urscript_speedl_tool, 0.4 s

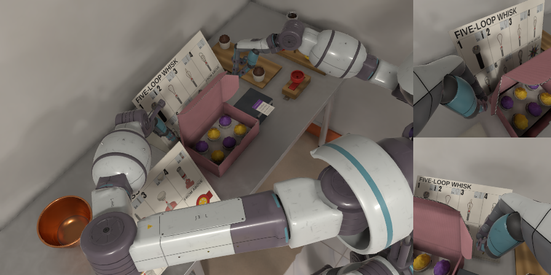R -1 1146 1118, -43 87 -25, -76 -20 62, 0, tips 20 46 152, 27 63 155, 9 54 86. L -243 1152 842, 53 85 3, 55 -32 -77, 0, tips 19 -48 153, 26 -64 155, 9 -54 86. Base. Camera 2159, -8 81 58, 99 10 0

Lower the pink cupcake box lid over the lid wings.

speedl(in_tool([0.031, 0.027, -0.003, 0.06, 0.05, -0.33]), a=5) # right
rq_move(183) # right
set_thumb([0.003, -0.051, 0.001]) # right
set_index([-0.008, 0.051, 0.000]) # right
set_middle([0.000, 0.000, 0.013]) # right
speedl(in_tool([0.026, -0.011, -0.018, 0.40, -0.26, 0.21]), a=5) # left
rq_move(188) # left
set_thumb([0.000, 0.055, 0.000]) # left
set_index([-0.007, -0.053, 0.000]) # left
set_middle([0.000, 0.000, 0.015]) # left
set_base([0.000, 0.000, 0.000])
